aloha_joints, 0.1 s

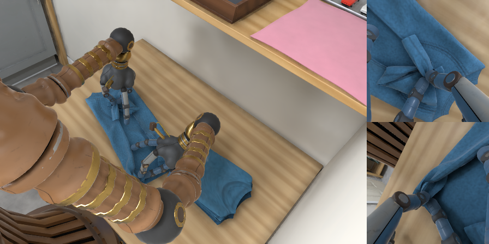R joints 49 30 -89 69 68 -105 49, 413 -147 833, -70 26 -67, 62 -24 -74, 0, tips 0 -9 180, 116 0 177, 0 9 180, -115 0 177. L joints 105 -21 -93 91 -25 -101 -27, 527 179 849, -17 4 -99, -95 25 17, 0, tips 0 7 180, 115 0 177, -1 -11 179, -121 0 175. Torso joints 590. Base. Camera 118 -548 1756, 47 41 -78, 73 -68 8
[1.835, -0.368, -1.630, 1.591, -0.442, -1.763, -0.479, 0.00, 0.000, 0.007, 0.180, 0.115, 0.000, 0.177, -0.001, -0.011, 0.179, -0.121, 0.000, 0.175, 0.857, 0.531, -1.550, 1.201, 1.183, -1.830, 0.850, 0.00, 0.000, -0.009, 0.180, 0.116, 0.000, 0.177, 0.000, 0.009, 0.180, -0.115, 0.000, 0.177, 0.590, 0.000, 0.000, 0.000]

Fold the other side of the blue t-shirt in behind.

[1.812, -0.359, -1.614, 1.602, -0.426, -1.748, -0.478, 0.00, 0.000, -0.004, 0.173, 0.115, 0.000, 0.177, 0.000, 0.004, 0.171, -0.121, 0.000, 0.176, 0.821, 0.543, -1.529, 1.168, 1.199, -1.831, 0.831, 0.00, 0.000, 0.002, 0.174, 0.116, 0.000, 0.176, 0.000, -0.006, 0.170, -0.115, 0.000, 0.176, 0.590, 0.000, 0.000, 0.000]
